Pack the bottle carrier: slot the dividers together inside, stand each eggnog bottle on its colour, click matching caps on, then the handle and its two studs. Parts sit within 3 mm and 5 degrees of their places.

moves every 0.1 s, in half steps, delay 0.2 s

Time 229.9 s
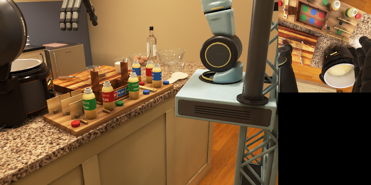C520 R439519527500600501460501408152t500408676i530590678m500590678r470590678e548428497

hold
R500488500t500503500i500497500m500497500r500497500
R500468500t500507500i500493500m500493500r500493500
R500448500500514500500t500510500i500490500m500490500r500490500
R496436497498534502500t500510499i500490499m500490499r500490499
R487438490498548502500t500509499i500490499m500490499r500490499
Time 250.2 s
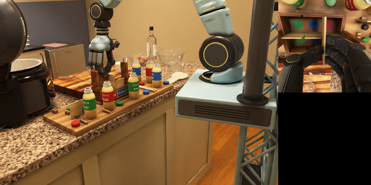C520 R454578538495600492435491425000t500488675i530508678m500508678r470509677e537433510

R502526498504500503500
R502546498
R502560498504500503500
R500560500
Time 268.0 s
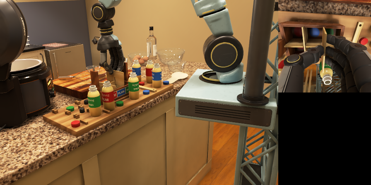C520 R464578548506600508563490577000t500488675i530509678m500509677r470508678e532432497

R500528500502500502500
R500548500502498502500
R502562498
R500562500
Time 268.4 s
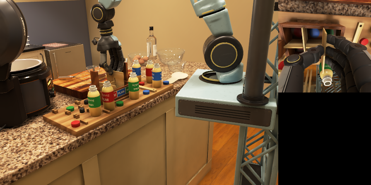C520 R464580548506600508563490577000t500489675i530510678m500509677r470508678e531433497

R500556500
R500544500t500523487i500485493m500489495r500486494
R502522500t500508496i500495498m500496498r500495498
R500504500t500499500i500500501m500500501r500499500
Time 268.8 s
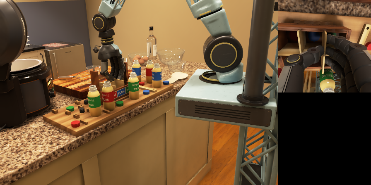C520 R464590548506600508563490577000t500489675i530510678m500509677r470508678e524436499

R500502500i500501500m500501500r500501500
Rt500499500i500501500
Rm500501500r500501500
Rt500498500i500503500m500503500r500503500
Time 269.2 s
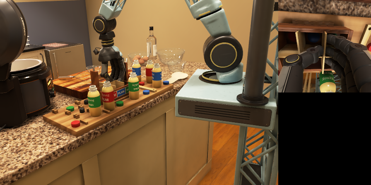C520 R464591548505600508563490577001t500486675i530511679m500511678r470510679e523436499

Rt500495500i500507499m500507500r500508499
Rt500494500r500507499
Ri500504500m500504501r500504500
Rt500498500r500502500
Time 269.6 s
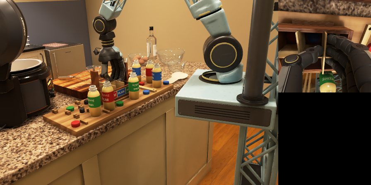C520 R464591548505600508563490577006t500484675i530514678m500513677r470513678e523436499

Rt500499500i500501500m500502501r500502500
R500498500t500501500i500499499m500499500r500500501
R500482500t500502499i500498499r500499500
R500462500t500505498i500496499m500497499r500497499
R500438500t500509497i500495499m500495498r500495498
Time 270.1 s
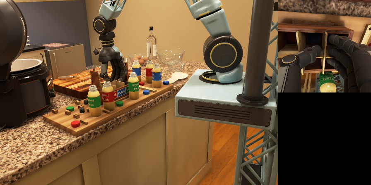C520 R464591548505600508563490577015t500480675i530518678m500518678r470518678e523436499

R500420500t500499501i500501501m500501500r500501500
R500410500m500502501r500502501
R502410500i500503501
R500410500
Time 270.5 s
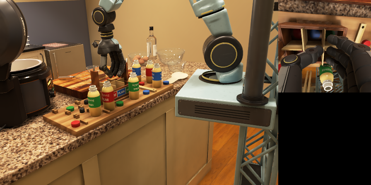C520 R463580548505600508563490577006t500486674i530514677m500514677r470514677e531433497

R500416500
R498446500
R500482500
hold
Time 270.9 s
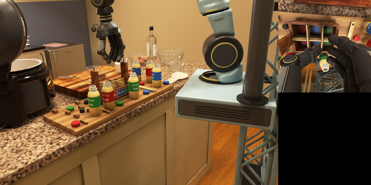C520 R464561548505600509563490577013t500481676i530517678m500517678r470517678e543428494

hold
Ri500501500r500501500
Rt500489504i500516504m500511503r500516504
Rt500469508i500549506m500534507r500549506
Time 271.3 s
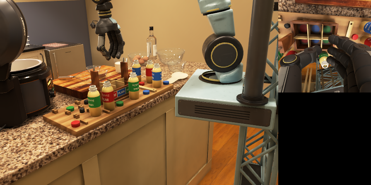C520 R464559548505600508563490577013t500481676i530517678m500517678r470517678e544428494

Rt500441504i500580494m500558503r500581495
Rt500441498i500579483m500561496r500579483
Rt500452493i500553480m500543493r500553480
Ri500525486r500526485
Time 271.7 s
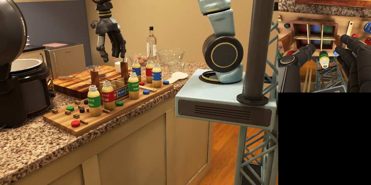C520 R464559548505600508563490577070t500455683i530561685m500548685r470562685e544428494

Ri500516489r500516489
Ri500512491m500502499r500512490
R502498502t500499499i500509493m500499500
R506498511500498500500t500504499m500495500
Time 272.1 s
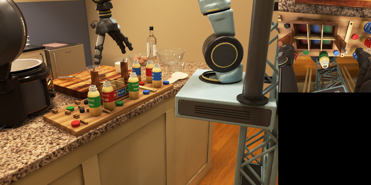C520 R464559548505600508563490577152t500410677i530616664m500590678r470616664e544428494

R513496522500494500500t500508499m500492500
R519496533500490502500t500510499m500490499
R524494542500488502500t500510499m500490499
R530494551498488500500t500509500m500490500
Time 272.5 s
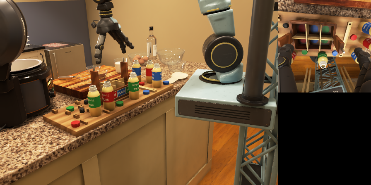C520 R465559550505600508561490578149t500413677i530624658m500585679r470619662e545428494

R534494556498486500500t500508500m500490500
R535494560498484500500t500506500m500489500
R537492561500484500500t500506500m500488500
R535492560500484500500t500507500m500488500
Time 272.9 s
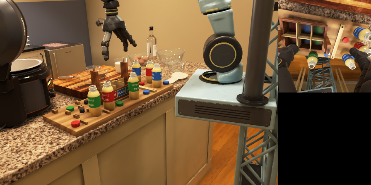C520 R470557560504600508554492584125t500424676i530624657m500572678r470619662e547428496

R535494558500484500500t500508499m500489500
R535494558498484500500t500508499m500489500
R535496560498484500500t500508500m500489500
R535500560500484500500t500508500m500488500
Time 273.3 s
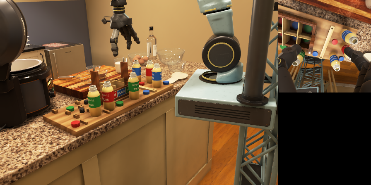C520 R478556572503600507543493590104t500431676i530625657m500558678r470619662e548428499

R535502560500484500500t500509500m500488500
R535508558500486500500t500510500m500488500
R533516558498486500500t500510500m500488500
R530528553498484500500t500509500m500495500
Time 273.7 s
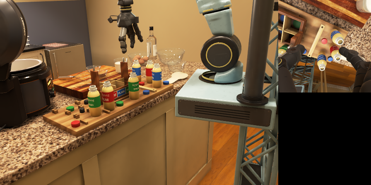C520 R485556585502600506532494594081t500440676i530625657m500545678r470619662e547429504

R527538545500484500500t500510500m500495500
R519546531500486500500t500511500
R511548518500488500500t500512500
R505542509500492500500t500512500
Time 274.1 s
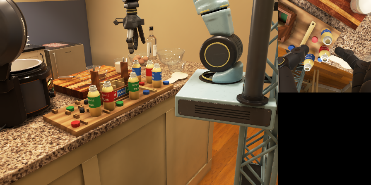C520 R491561596501600504522495598061t500451676i530625657m500535678r470619662e543431510

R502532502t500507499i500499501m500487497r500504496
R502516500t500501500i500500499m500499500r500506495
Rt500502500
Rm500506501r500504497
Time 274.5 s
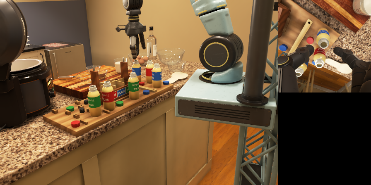C520 R492570598501600504515496599044t500463676i530624657m500531678r470619662e539433515

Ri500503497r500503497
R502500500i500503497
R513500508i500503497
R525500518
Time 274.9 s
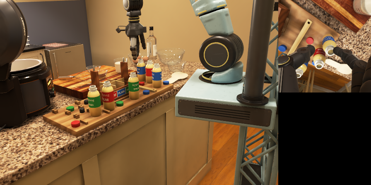C520 R493570598501600504516495599044t500464676i530620661m500532678r470623658e539433515

R533500523i500503497
R529500521i500503497
R518500513i500503497
Ri500504497
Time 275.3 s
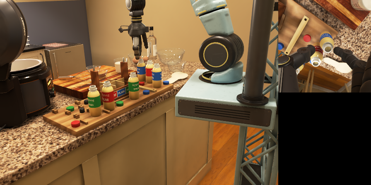C520 R497570601501600504516496599044t500465676i530618663m500532678r470625657e540433516

hold
hold
Ri500505496
R500502500i500505496
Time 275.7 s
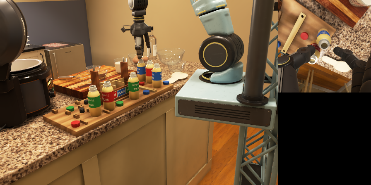C520 R499570603501600504516496599044t500465676i530618663m500532678r470625657e540433517

R502518500
R502534502
R502546502i500502498
R500546502
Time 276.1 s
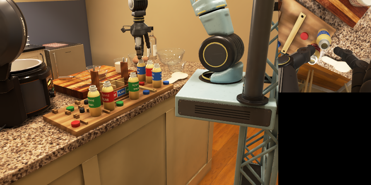C520 R499571603501600504516496599044t500465676i530623659m500532678r470625657e540433517

R500530500
Ri500503497
R502500500
hold
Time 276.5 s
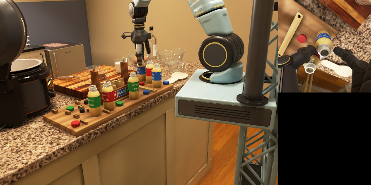C520 R499580603501600504516496599044t500465676i530623659m500532678r470625657e536436521

Rt500502500i500502498m500499500
R500502500t500505500m500495500
Rm500492500
Rt500505500m500496500
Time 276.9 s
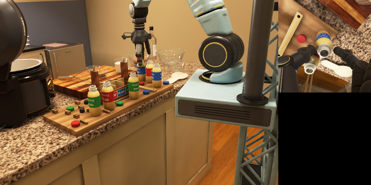C520 R499580603501600504516496599043t500466676i530622659m500532678r470625657e536436521

Rt500505500m500496500
Rt500505500m500496500
Rt500501500m500499500
Rt500511496i500501499m500482494r500496504
Rt500522491i500497502m500466485r500493506
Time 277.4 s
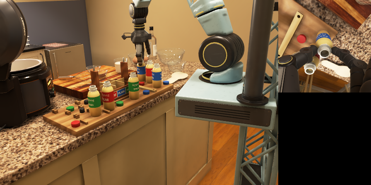C520 R499580603501600504516496599031t500472676i530622660m500525678r470625657e536436521

Rt500527488i500494505m500461480r500493506
Rt500524490i500493506m500465483r500492506
Rt500524491i500494504m500466484r500492506
R500494500t500523492i500495503m500467485r500492506
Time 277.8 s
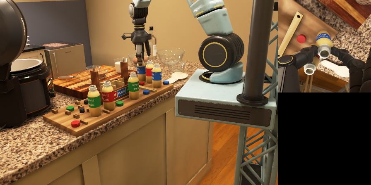C520 R499581603501600504516496599026t500474675i530615665m500522677r470619662e536436521

R500472500t500522492i500496503m500468486r500492505
R500444500i500493504r500492505
R500412500t500521492m500469486r500492505
R500390500500498500500t500520493i500497501m500470487r500492505
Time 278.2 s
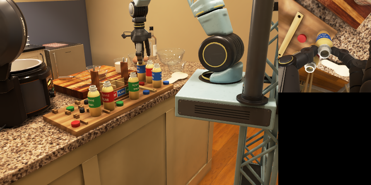C520 R499577603501600504516496599026t500474675i530609669m500523677r470609669e537435520

R498380498t500519493i500496502m500471488r500493504
R499380496i500495502m500472488r500496502
R494384489500492500500i500494503r500498501
R488388476498486500500i500495502r500498501
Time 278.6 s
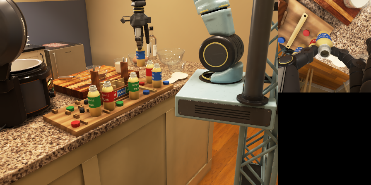C520 R499555603501600505515495599026t500474675i530603673m500523677r470600674e546431512

R474402447498482500500i500495502
R463424425498482498500
R454452406500482498500
R450472397500482500500
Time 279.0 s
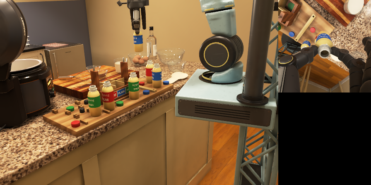C520 R496534596500600505505495600026t500474675i530596676m500523677r470598675e556427504

R448488392498482500500
R448498392498482500500
R448504392498482500500
R448506392498482502500
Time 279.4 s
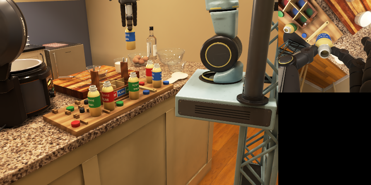C520 R486529575500600505493495600026t500474675i530595676m500523677r470598675e564425495

R450512393498482502500
R452524397498482500500
R455542404498482500500
R461562415498482500500
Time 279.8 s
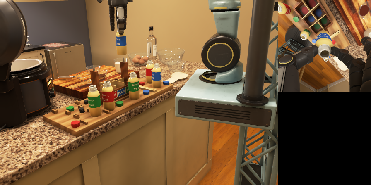C520 R476531553499600505480495598026t500474675i530594676m500523677r470598675e568424491

R471586439498482502500
R482598461500484502500
R491590482500490502500
R497570493
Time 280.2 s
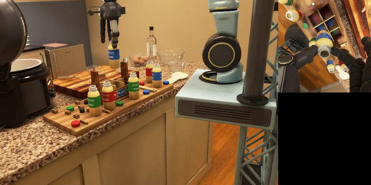C520 R468546537499600504467495594026t500474675i530594676m500523677r470598675e564424490

R500538500500498502500
hold
R502498500
hold
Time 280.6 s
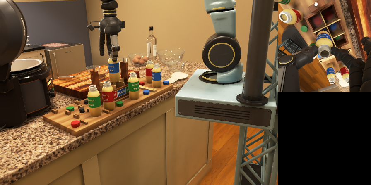C520 R467558536499600504464495593026t500474675i530594676m500523677r470598675e556426492

hold
R502504502
R504510503
R504520501
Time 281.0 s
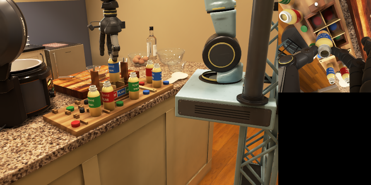C520 R468558536498600504464495593026t500474675i530594676m500523677r470598675e557425492

R502530500
R500548500
R500562500
R500570500
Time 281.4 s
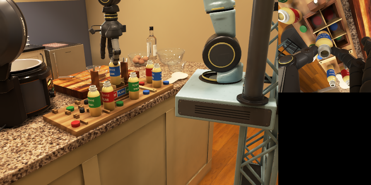C520 R468563536498600504464495593026t500474675i530594676m500523677r470598675e554426493

R502564500500500500500
R500544500
R500524500t500514496m500479492
R502508500t500505499m500493498
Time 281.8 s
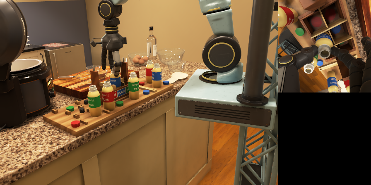C520 R468577536499600504464496593026t500474675i530594676m500523677r470598675e545428496

R502500500t500499500m500500501
Rm500501500
Rt500499500
Rm500500499
Rt500497500m500502500
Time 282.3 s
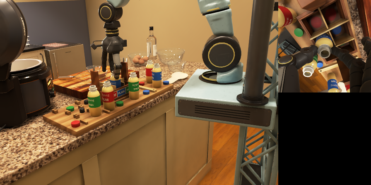C520 R468579536498600504464495593031t500472675i530594676m500525678r470598675e543429497

Rt500493500i500510495m500507500r500509495
Rt500492500i500519489m500508500r500516491
Rt500495500i500520489m500505500r500520487
Rt500499500i500519487r500516488
Ri500512491r500510492
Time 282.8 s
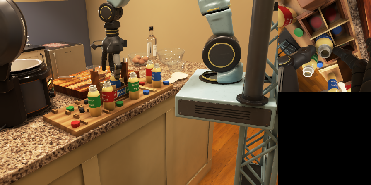C520 R468579536498600504464495593043t500465676i530607670m500532678r470610669e543429497

Ri500508493r500509492
Ri500505496r500508493
Rr500505496
Rr500505496
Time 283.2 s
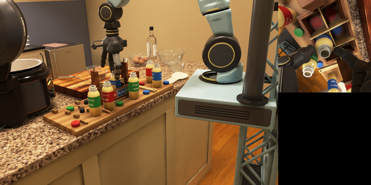C520 R468579536498600504464495593044t500465676i530622659m500532678r470621661e543429497

Rr500502498
R500496500
R498480498500498500500r500501499
R495460491500496500500
R487444468500492500500
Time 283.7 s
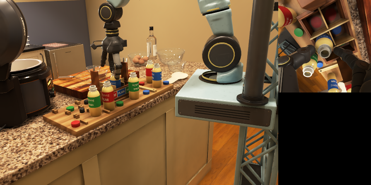C520 R468579536498600504464495593044t500465676i530625657m500532678r470623658e543429497

R479444442500488500500
R470454420500486500500
R466468411500486498500
R463480405498486500500
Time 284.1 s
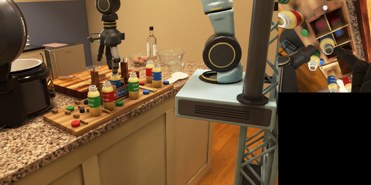C520 R466569530498600504459495591044t500465676i530625657m500532678r470623658e550427493

R461488405498486500500
R463492405498486500500
R463496405498486500500
R464504407498488500500
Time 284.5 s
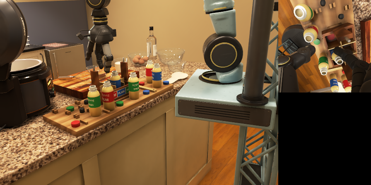C520 R458564511498600504450495587044t500465676i530625657m500532678r470624658e551426490

R467514416500488500500
R480532448500492500500
R491542478
R500532500
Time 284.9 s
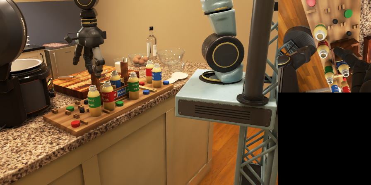C520 R451564492498600504442495581044t500465676i530625657m500532678r470624658e546427487

R502512502498500502500
hold
hold
R500518502
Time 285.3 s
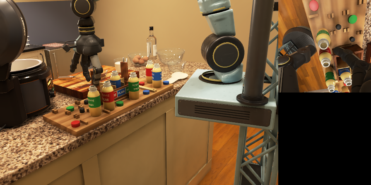C520 R450570489498600504441496581044t500465676i530625657m500532678r470624658e541429487

R498536500
R498548500
R500546500
R502528500
